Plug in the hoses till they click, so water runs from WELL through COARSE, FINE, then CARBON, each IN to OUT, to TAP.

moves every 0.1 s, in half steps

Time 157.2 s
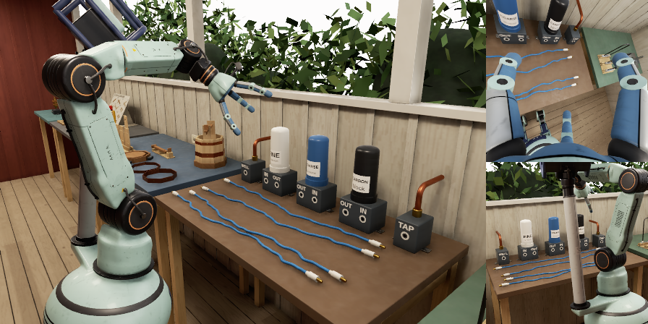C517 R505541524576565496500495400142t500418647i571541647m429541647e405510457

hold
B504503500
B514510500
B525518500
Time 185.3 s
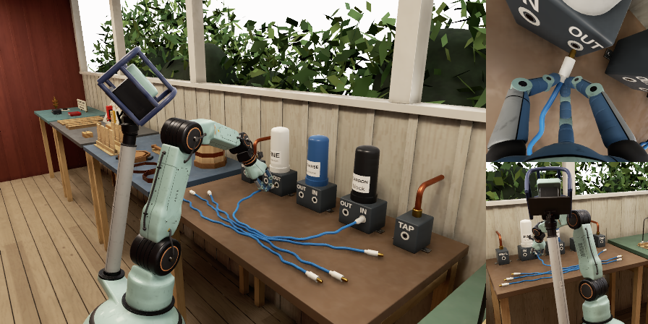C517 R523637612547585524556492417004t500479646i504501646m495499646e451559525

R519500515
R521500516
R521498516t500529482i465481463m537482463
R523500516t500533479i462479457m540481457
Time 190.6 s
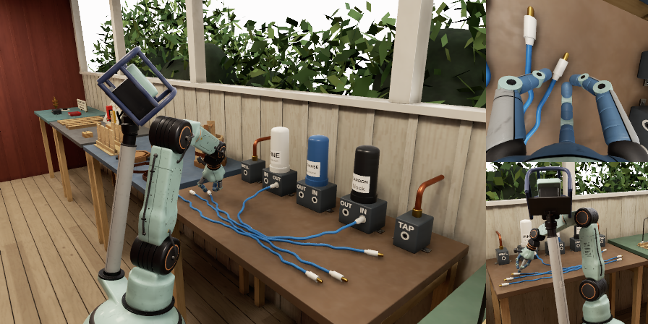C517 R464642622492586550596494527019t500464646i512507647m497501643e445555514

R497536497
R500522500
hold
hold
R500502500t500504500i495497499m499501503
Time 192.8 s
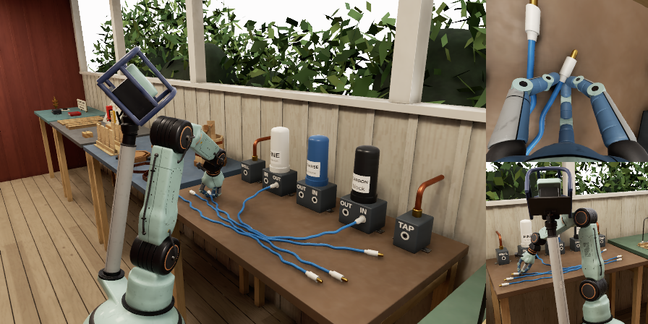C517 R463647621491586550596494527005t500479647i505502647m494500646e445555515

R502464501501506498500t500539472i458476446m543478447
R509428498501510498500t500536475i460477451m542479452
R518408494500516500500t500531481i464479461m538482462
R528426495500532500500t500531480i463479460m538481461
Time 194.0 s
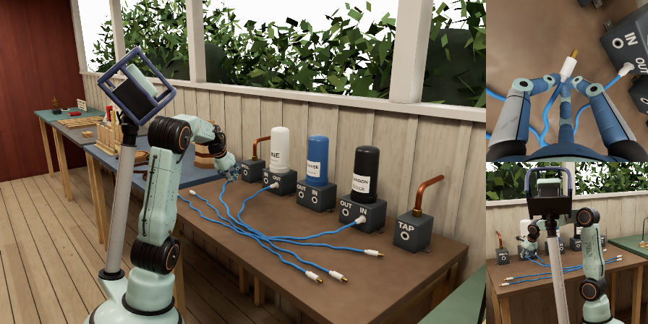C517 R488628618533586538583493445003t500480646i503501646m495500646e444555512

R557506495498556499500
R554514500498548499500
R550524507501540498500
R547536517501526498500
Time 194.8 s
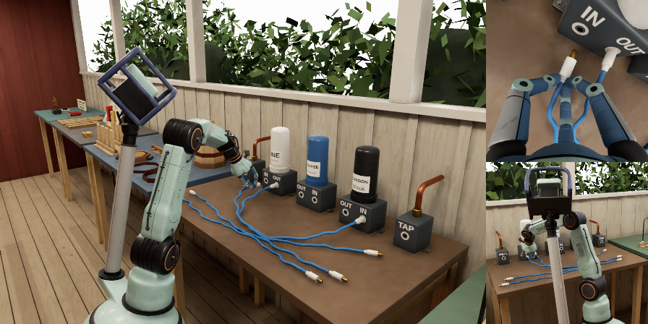C517 R508638622546587520552492415003t500480646i504501646m495500646e451560531

R511500507
hold
hold
hold
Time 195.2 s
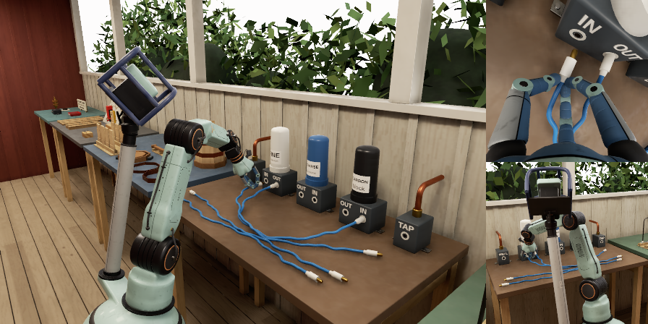C517 R509638623546586521552492415003t500480646i504501646m495500646e451561532

R504496507501496498500
R509494513501492498500
R513496514500492500500
R515496514500492500500
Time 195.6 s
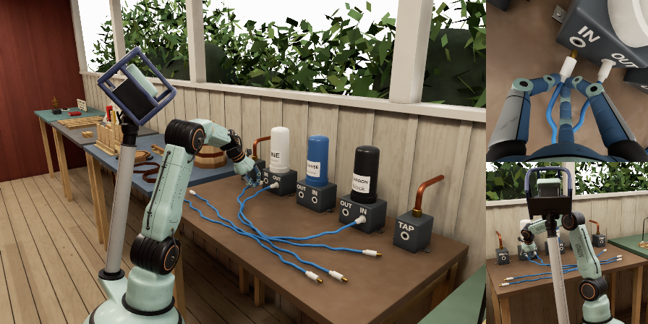C517 R511637625546586523556492418003t500480646i504501646m495500646e452561533

R519498515
R521498516
R521500516
R523500516i459477448
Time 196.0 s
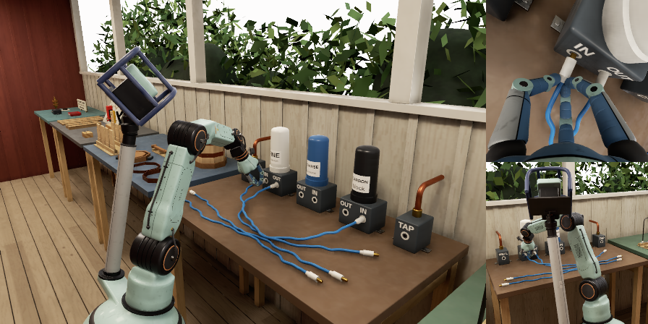C517 R515637628545586524558492419003t500480646i503502646m495500646e453563536

R526502519
R527500522
R522502518
hold
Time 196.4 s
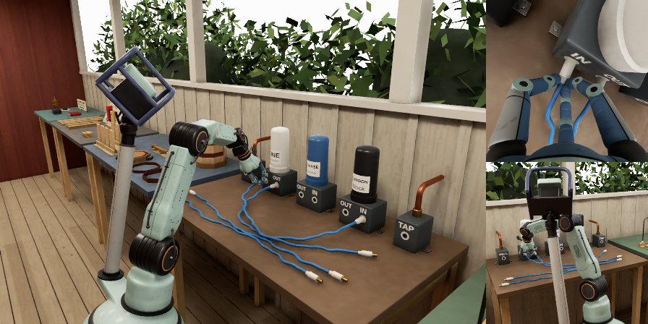C517 R516637630544587523558492419003t500480646i502502646m494500646e455564538

hold
R512502509
R507502504
R500502500
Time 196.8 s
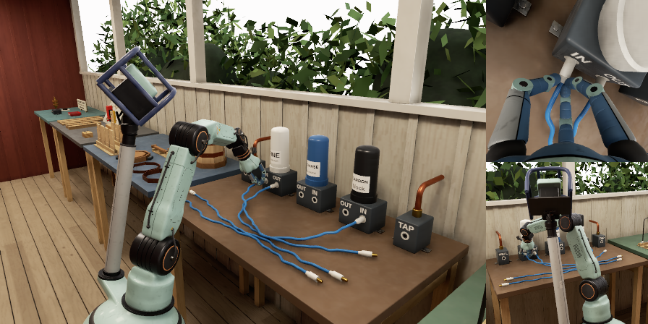C517 R516637630545586524559492419003t500480646i503502646m494499646e454564537

R497502497
R497502497
R499502498
hold
hold
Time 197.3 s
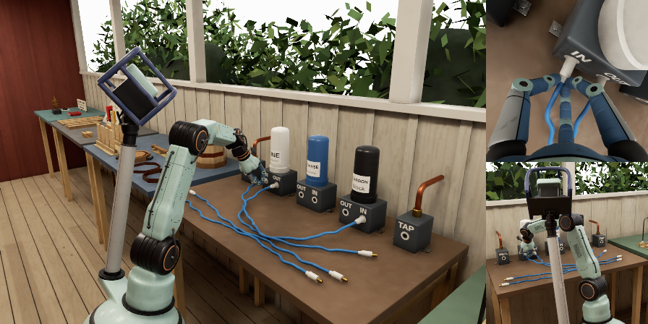C517 R516637629545586524558492419003t500480646i503501646m495499646e454563536

Rt500504495i483490485m519493486
Rt500480498i509505501m503502497
Rt500483497
Rt500478498
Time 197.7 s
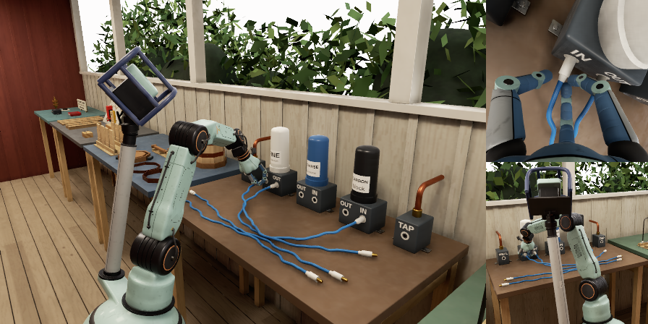C517 R516637629545586524558492419016t500466644i510504646m496501644e454563536

Rt500494501
Rt500502503
Rt500507504
Rt500505502
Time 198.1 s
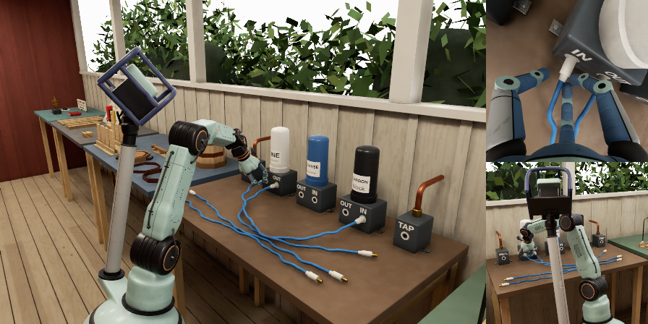C517 R516637629545586524558492419020t500463646i512506647m497502643e454563536

hold
hold
hold
R494480492500502500500
R489456480500506500500
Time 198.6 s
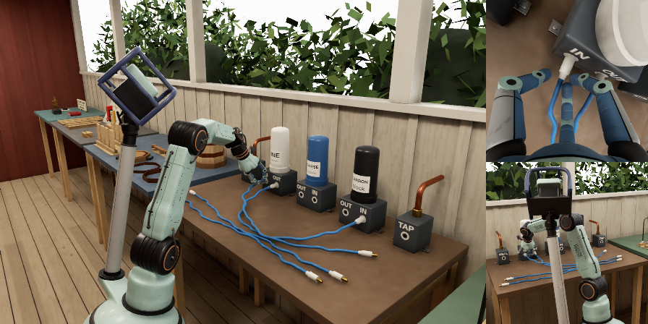C517 R515634628546586523557492418019t500464647i512506647m497502643e453563535

R492438452500514500500
R506432425500522500500
R527450400500530500500
R547476386500536500500
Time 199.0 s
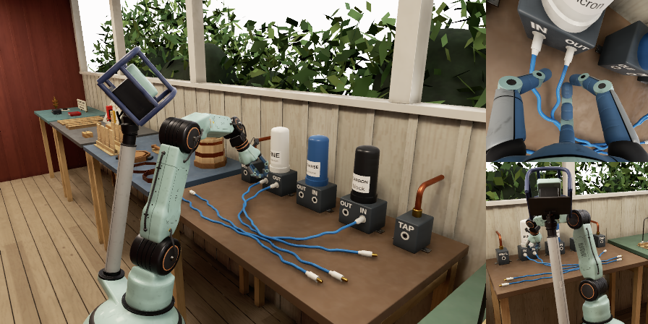C517 R518623610549586515541493409019t500464647i512506647m497502643e449558525

R556490383499536502500
R559492379499538502500
R558492377500538500500
R559494381498536499500
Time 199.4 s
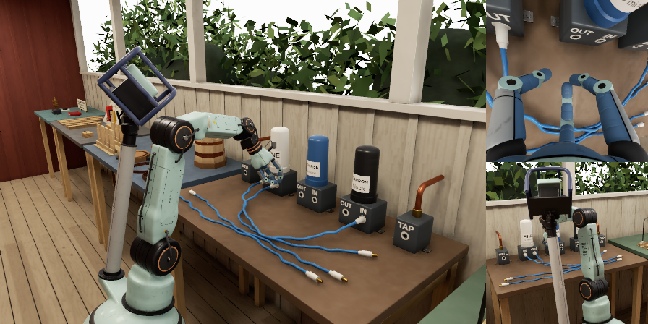C517 R531621584551586502516494401019t500464647i512506647m497502643e445555516

R561496382498536499500
R563498382498536499500
R567500381500538500500
R570504386498536499500
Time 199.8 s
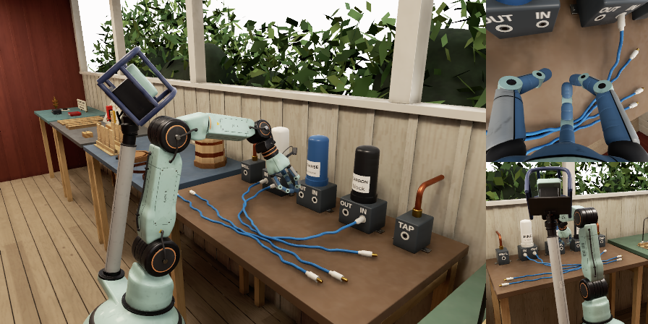C517 R543620561550586491492494401019t500464647i512506647m497502643e443555514

R574510387498534499500
R576512386499534498500
R577514390499532498500
R580518393498532499500
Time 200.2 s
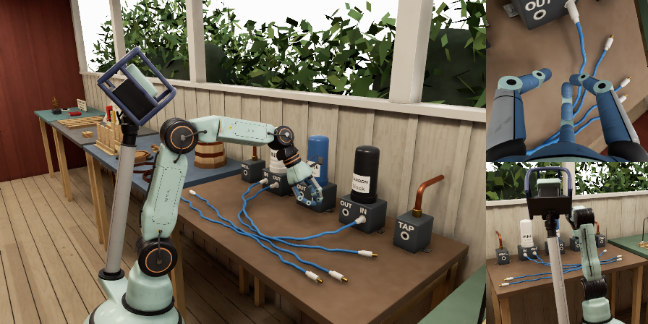C517 R558622536546586479468494406019t500464647i512506647m497502643e449557518

R582520394496532499500
R582522394497532497500
R582524396497532497500
R580526401499530498500
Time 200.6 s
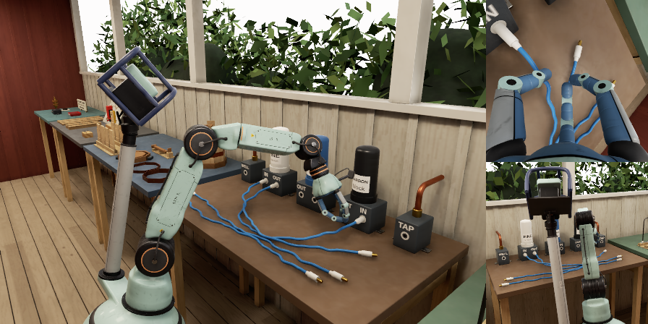C517 R577627511539586466444493417019t500464647i512506647m497502643e465562519

R571528413499526498500
R560528423499524498500
R544526444499518498500
R531520463498512499500
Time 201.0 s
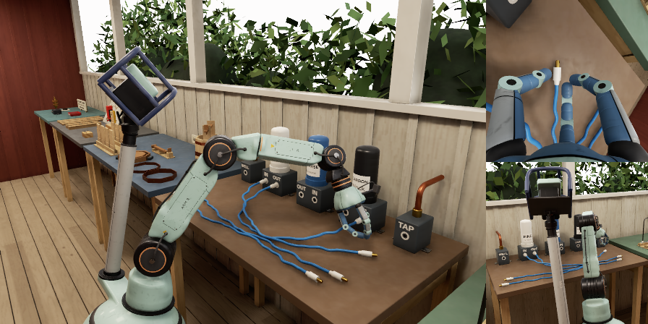C517 R589633496534586461432493427019t500464647i512506647m497502643e480570517

R518512478
R509506490499502498500
R503502497
hold
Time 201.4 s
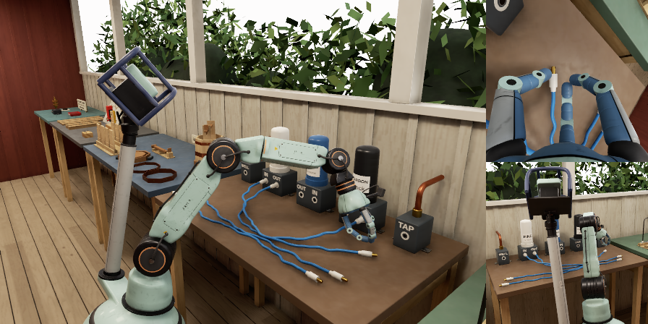C517 R590634494533585459430493429019t500464647i512506647m497502643e483572516

hold
R496504501500492500500
R490506499500482500500
R484510500500470500500
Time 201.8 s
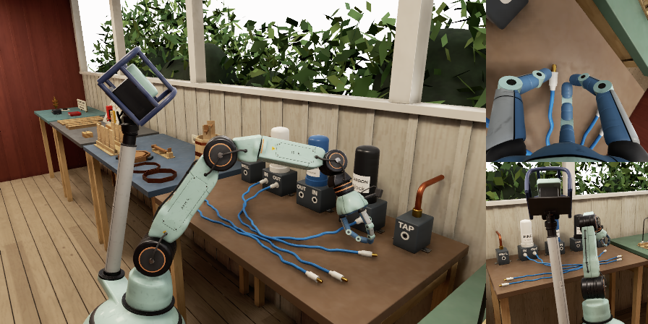C517 R589635494537585463437493422019t500464647i512506647m497502643e481570516

R479514501499458502500
R481514501499456502500
R484518500500460500500
R488530499502474501500
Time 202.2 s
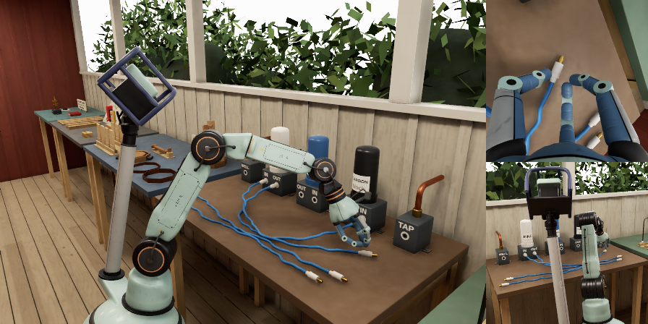C517 R585639494546585475463493407019t500464647i512506647m497502643e472565515

R492542500
R498540501
R499530502500500500500
R498516499
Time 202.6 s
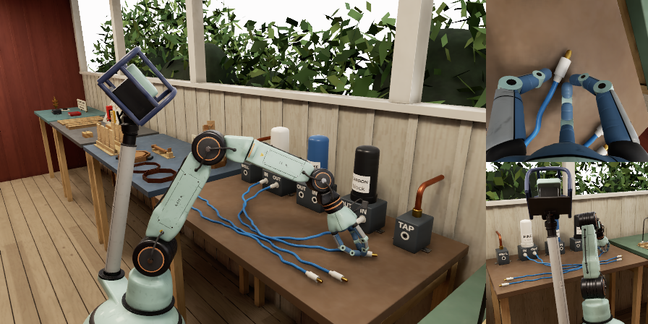C517 R585646495546585476465493407019t500464647i512506647m497502643e473565515

R500506500
hold
hold
Rt500505500i495498500m498501504
R499502502
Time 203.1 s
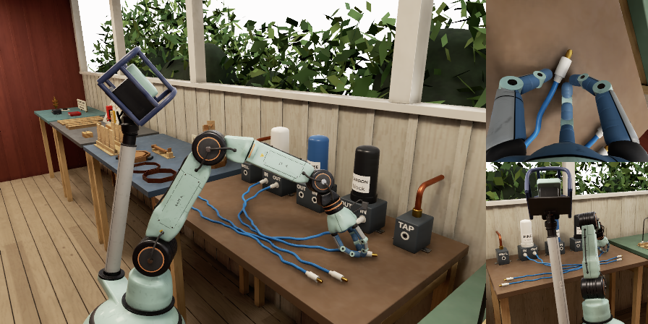C517 R585647495546585476465493407017t500467647i510506647m496502645e473566515

Rt500505500i495497500m500500503
R499504502t500505500i494497499
R499504502t500505500i495497499
R499506502t500505500
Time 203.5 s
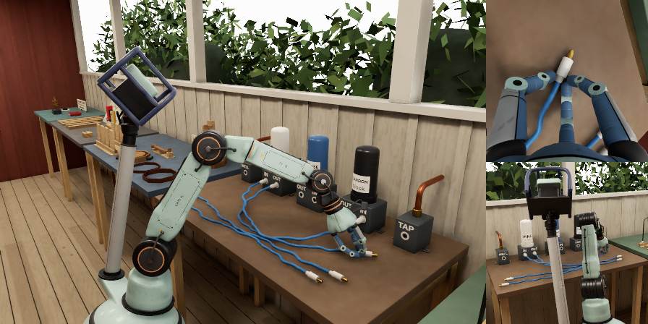C517 R585647495547585476465493407012t500473647i508504648m495502647e473565515

R499506502t500505500
R499508502t500505500
Rt500505500
Rt500505500
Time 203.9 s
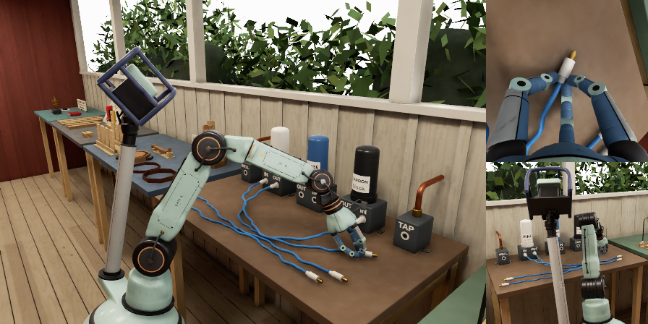C517 R585647496547585476465493407009t500476647i508504648m495502647e473565515

Rt500515494i478488485m520489486
Rt500528483i463479464m535481465
Rt500539472i455474444m544476444
Ri457476446m544477445
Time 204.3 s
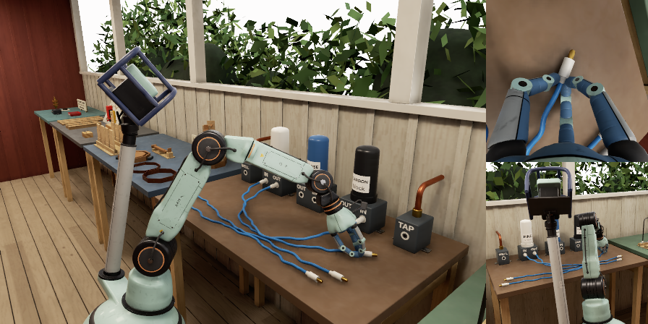C517 R585647496547585476465493407004t500479646i504501646m496500646e473566515

Rt500537474m544477446
Ri458477447
R498502499
R498484499499498502500
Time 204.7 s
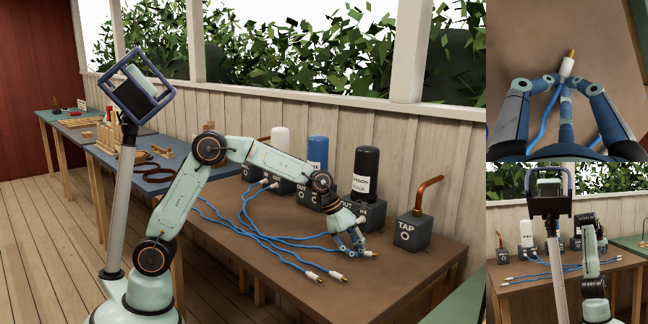C517 R584647496546585476465493407004t500479646i504501646m496500646e473565515

R498460499499494502500
R495426505500492500500t500533479i461479456m541479455
R487404517500488500500t500528484i465481466m537482465
R467410545500476500500t500527484i466481466m536482465
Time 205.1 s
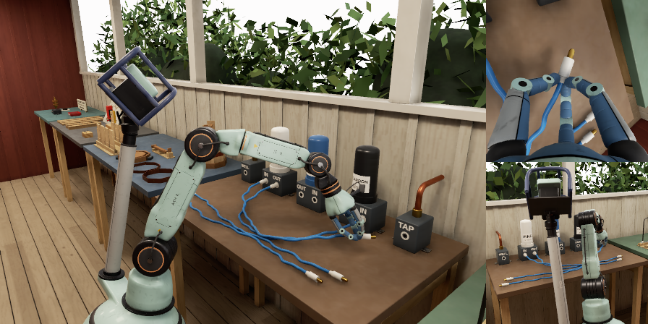C517 R582630498548585480473493404004t500479646i504501646m495500647e468563515

R449430575500466500500t500529482i464480463m538481462
R436454593499462502500t500533479i461479457m541479456
R429472601499460502500t500536475i459478450m543478449
R429484601499460502500t500537474i458477447m544477446
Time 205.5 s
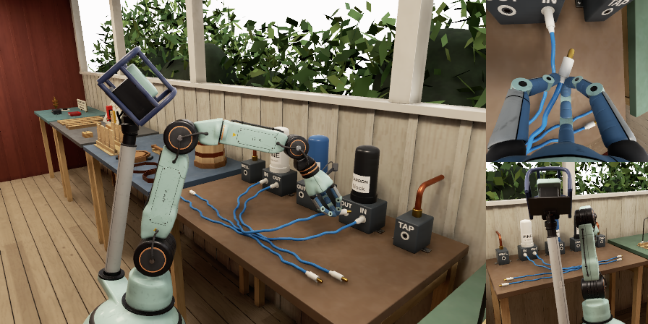C517 R569621519552585494501492400004t500479646i504501646m495500647e452557517

R428490605501460502500
R428498605501462502500
R428506605501464502500
R429514603501466502500
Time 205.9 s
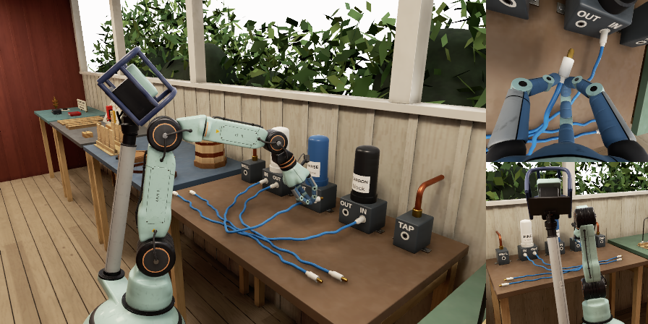C517 R555621539551586506525492404004t500479646i504501646m495500647e439554515

R426520604502466501500
R429526603502468501500
R431530602502468501500
R447536596502470501500
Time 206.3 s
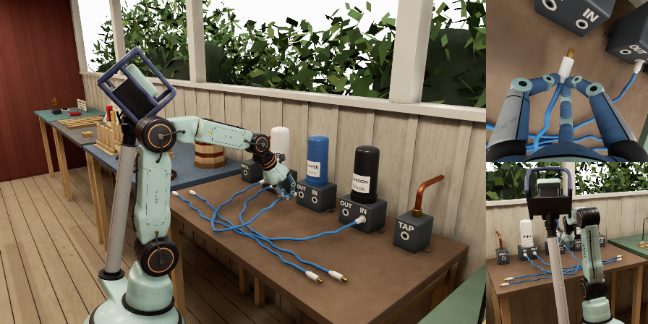C517 R538627564548585520550492414004t500479646i504501646m495500647e434553510

R468542582502474501500
R500550562502480501500
R525552546501488502500
R533536532
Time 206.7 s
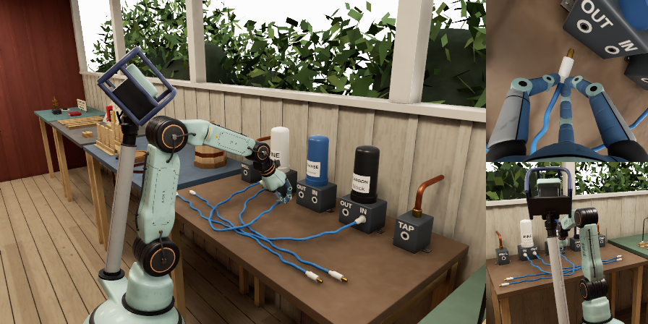C517 R539637577545586526560492421004t500479646i504501646m495500647e441554513

R527516522500498500500t500533479i461479457m541479455
R517502513t500529482i464481463m538481462
R511500507t500532479i461479457m541479456
Rt500536476i459478451m543478449
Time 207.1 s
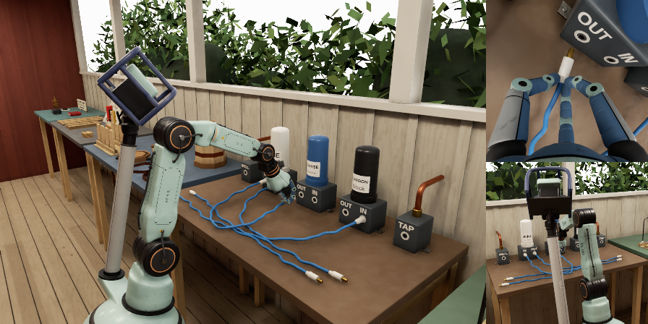C517 R542638579545586526561492421004t500479646i504501646m495500647e446556517

Rt500537474i458477448m544478446
hold
hold
R503498503502504501500
R504496507502510501500
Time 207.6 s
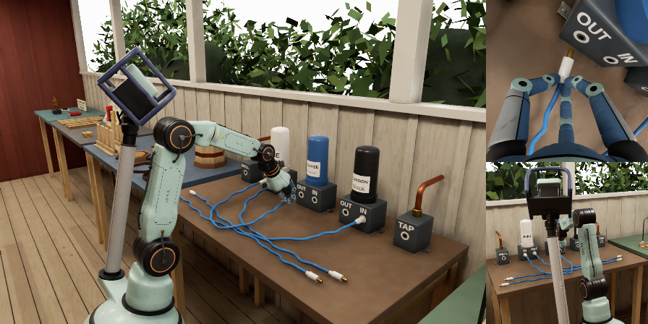C517 R543638579545585526560492421004t500479646i504501646m495500647e446556517

R508496510500514500500
R510496511498516499500
R511498511500512500500
R513498512
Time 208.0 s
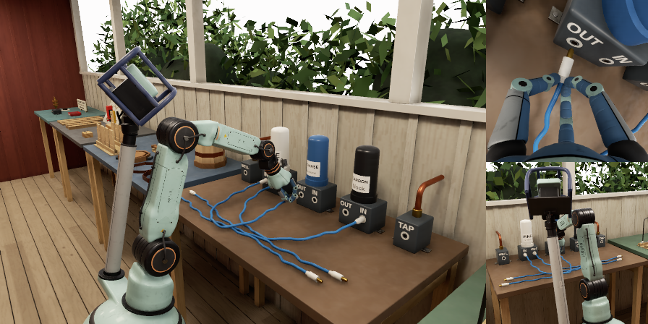C517 R545637581547585521551492415004t500479646i504501646m495500647e449557519

R517498513501502498500t500533479i461479457m541479455
R519500515t500528484i465482466m537482465
R521500516m536482465
R521500516t500529482i464481463m538481462
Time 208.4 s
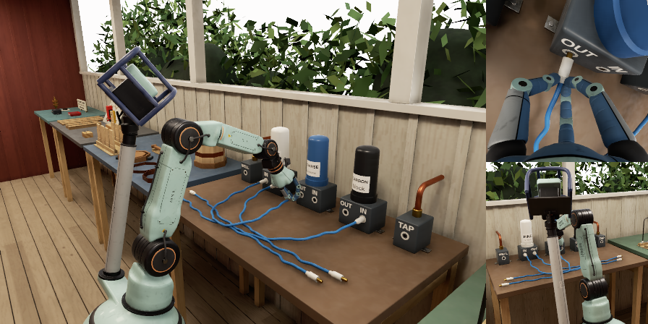C517 R549637584548585521551492414004t500479646i504501646m495500647e452558521

R522500518t500533479i461479457m541479455
R524498519t500536476i459478451m543478449
R521502516t500537474i458477448m544477446
hold
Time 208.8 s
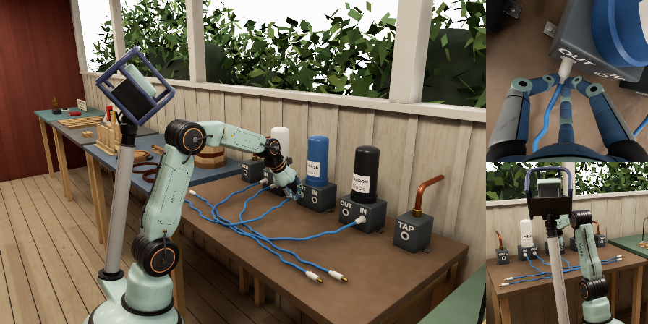C517 R550637586547586520551492414003t500479646i503501646m495500647e454559523

hold
R512502507
R506502502
R501502498
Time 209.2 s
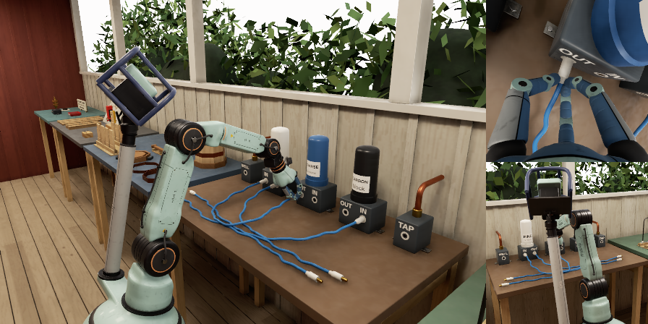C517 R550637586548585521551492414004t500479646i503501646m495500647e454559522

R497502497
hold
R499500498t500535476i460478452m543478450
Ri459478451m543478449
Rt500537474i458477448m544478446
Rt500521488i468483468m535483466
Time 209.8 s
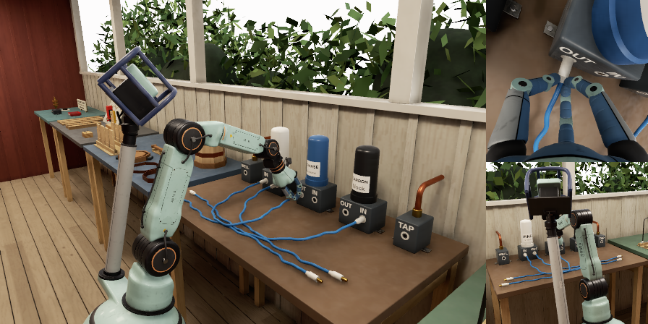C517 R550637585548585521551492414004t500479646i504501646m495500647e453558522

Rt500486499i499501497m504501495
Rt500480498i508506501m503502496
Rt500480497i507507501
Rt500488500
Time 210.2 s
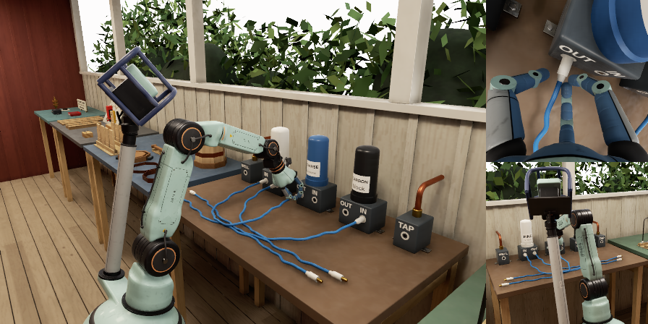C517 R549637585548585521551492414022t500459643i511506647m497501643e453558522

Rt500500502m501500499
Rt500506503
hold
hold
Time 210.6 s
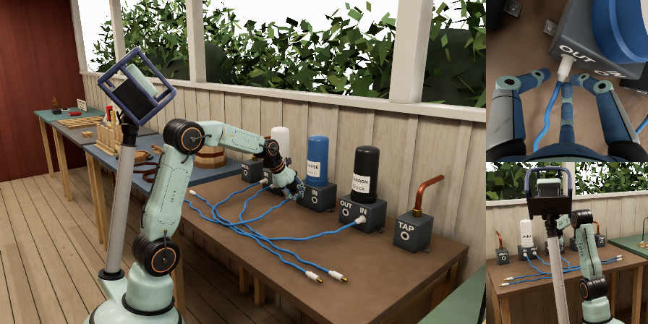C517 R549637585548585521551492414019t500464646i512507647m498501643e453558522

hold
hold
R494482492500498500500
R485460488499494502500
R464442488499484502500
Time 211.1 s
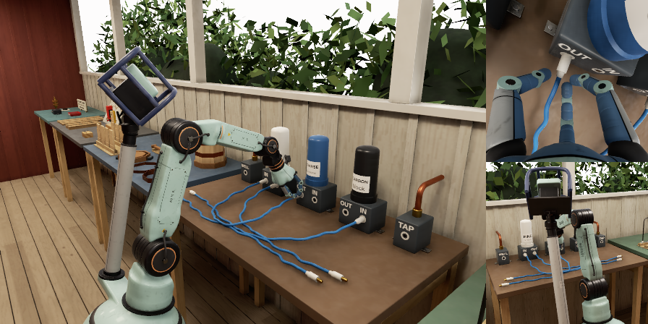C517 R549634584548585521552492415019t500464646i512507647m498501643e450557520

R443436495500474500500
R420450512500460500500
R402474532498450501500
R394488546497444503500
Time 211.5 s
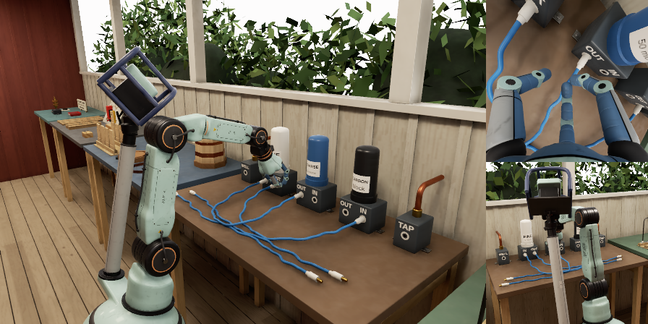C517 R534623585542585532570492429019t500464646i512507647m498501643e440554511

R393494550497444503500
R391498551499444504500
R390498553499444504500
R390502553499444504500
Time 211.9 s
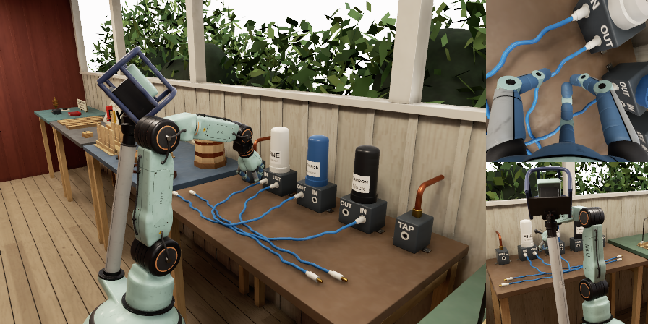C517 R507621598523587545595492469019t500464646i512507647m498501643e436553506

R390506553499444504500
R388512555499446504500
R386518554501448502500
R386522554501450502500
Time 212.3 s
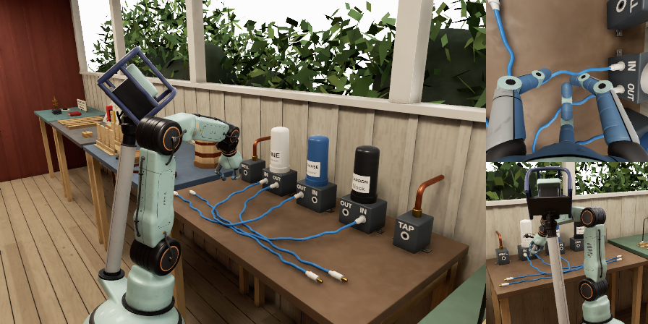C517 R486623608505587549600493502019t500464646i512507647m498501643e438553504

R388524555501450502500
R392528554501452502500
R400532550501456502500
R411536545501460502500
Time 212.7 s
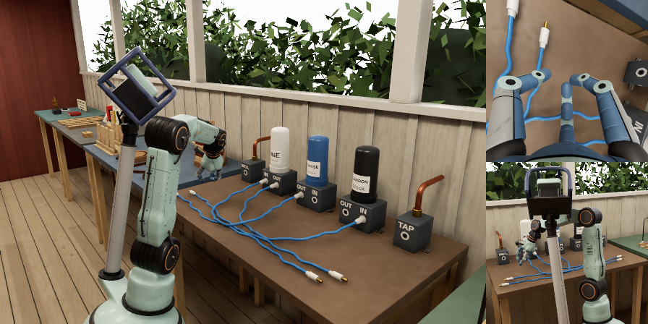C517 R462628619488587548593493537019t500464646i512507647m498501643e443554509

R428538537501464502500
R447532527501474502500
R462524519501482502500
R478514511500488500500
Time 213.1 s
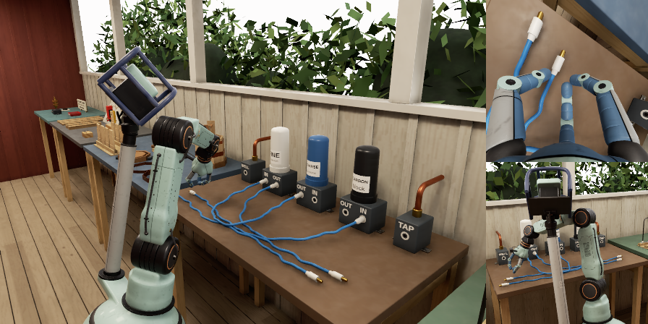C517 R447635626475586545581493558019t500464646i512507647m498501643e446556517

R490508506500494500500
hold
R500502500
hold
